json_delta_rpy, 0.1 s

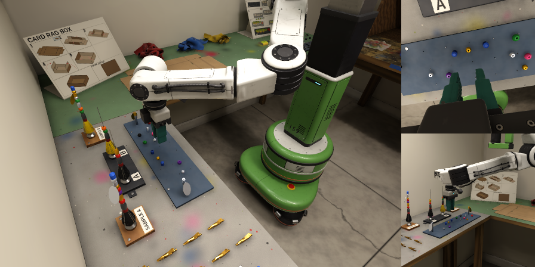R 822 13 935, 1 0 -100, -1 -100 0, 24. Base. Camera 1029 573 1447, -42 -63 -65, -84 55 0

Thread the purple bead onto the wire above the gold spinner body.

{"arm": {"position": {"x": -8.7, "y": 13.6, "z": -13.9}}}
